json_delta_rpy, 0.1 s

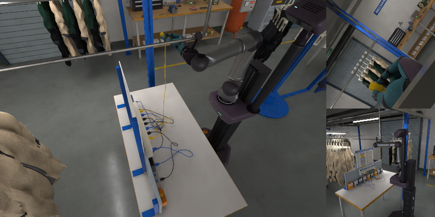R 516 -123 727, 77 -64 9, -64 -77 0, 4, tips 16 33 124, 16 60 125, 7 45 64, -10 43 57, -22 41 52. Base. Camera 792 602 1087, -23 -61 -76, -94 34 1

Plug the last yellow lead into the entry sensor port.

{"arm": {"grip": 0.00}}
